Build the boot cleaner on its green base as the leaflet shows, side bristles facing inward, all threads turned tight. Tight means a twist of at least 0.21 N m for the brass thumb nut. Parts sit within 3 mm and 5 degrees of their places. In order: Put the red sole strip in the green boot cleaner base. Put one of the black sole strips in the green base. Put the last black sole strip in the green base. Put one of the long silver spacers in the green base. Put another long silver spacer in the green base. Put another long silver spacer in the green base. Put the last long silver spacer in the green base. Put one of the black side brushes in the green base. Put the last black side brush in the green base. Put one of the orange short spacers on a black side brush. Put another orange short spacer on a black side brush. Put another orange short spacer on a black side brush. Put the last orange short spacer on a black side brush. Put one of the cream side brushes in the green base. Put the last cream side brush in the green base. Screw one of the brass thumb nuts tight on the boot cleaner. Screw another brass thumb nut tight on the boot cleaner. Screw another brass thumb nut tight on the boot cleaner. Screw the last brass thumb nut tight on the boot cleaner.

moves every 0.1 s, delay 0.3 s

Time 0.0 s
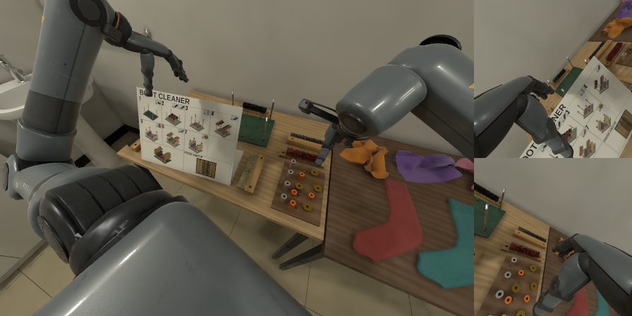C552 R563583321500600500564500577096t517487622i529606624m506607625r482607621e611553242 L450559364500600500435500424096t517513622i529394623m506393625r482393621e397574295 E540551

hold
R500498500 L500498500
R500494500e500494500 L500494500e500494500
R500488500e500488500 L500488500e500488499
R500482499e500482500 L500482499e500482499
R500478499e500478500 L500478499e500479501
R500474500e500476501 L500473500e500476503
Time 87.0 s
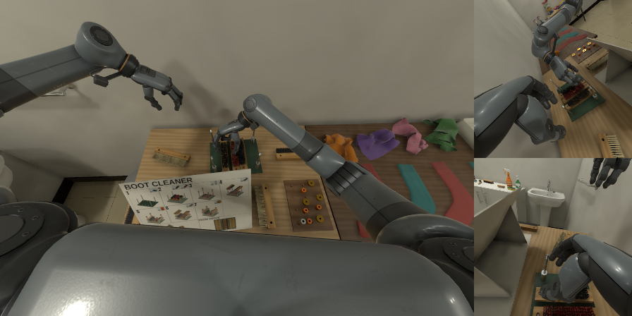C561 R493640336490590457402500521049t516514623i527580624m506579624r487541566e577599285 L442600359502600500401502489044t517484623i526423625m506423624r487460566e384544280 E504560

R542514466
R541512466498501501500
R541513466498501501500
R541513466498501500500
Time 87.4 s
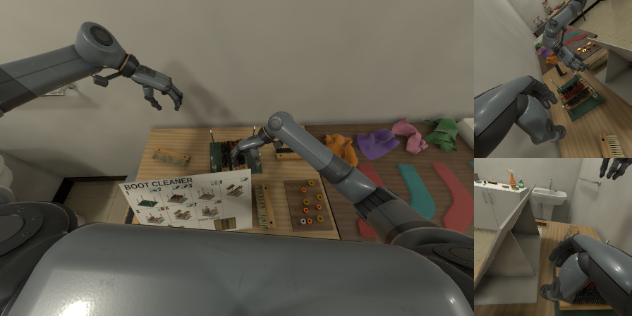C561 R511646321489589455403500523049t516514623i527580624m506579624r487541566e593603269 L442600359502600500401502489044t517484623i526423625m506423624r487460566e385544280 E504560

R541512467498501500500
R541512467498502500500
R541513466498502500500
R541513466498501500500
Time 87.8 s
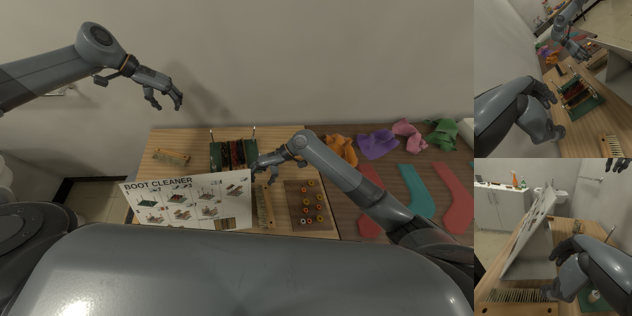C561 R529651307487588453403499525049t516514623i527580624m506579624r487541566e606601252 L442600359502600500401502489044t517484623i526423625m506423624r487460566e384544280 E504560

R541512467498501500500
R541512466498501500500
R540513467498501500500
R536514471498501500500
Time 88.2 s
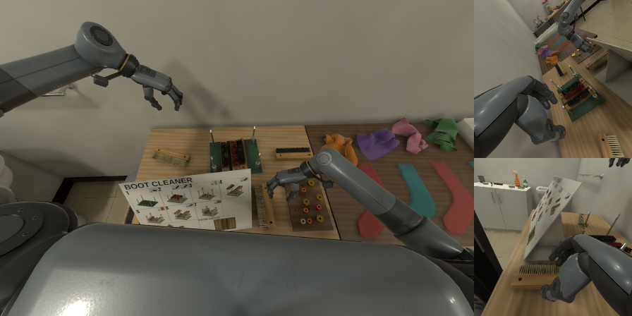C561 R546656292486586452404500528049t516514623i527580624m506579624r487541566e615595235 L442600359502600500401502489044t517484623i526423625m506423624r487460566e384544280 E504560

R530514476498501500500
R519514484
R509512492
R503507498
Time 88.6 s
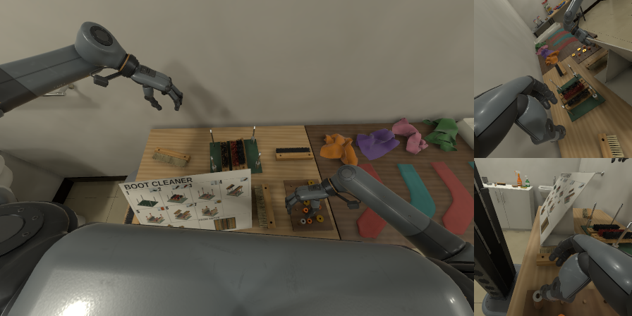C561 R563662279484585450404500530049t516514623i527580624m506579624r487541566e620586222 L442600359502600501401502489044t517484623i526423625m506423624r487460566e384545280 E504560

hold
hold
hold
R500508499t500504500i500497500m500498500
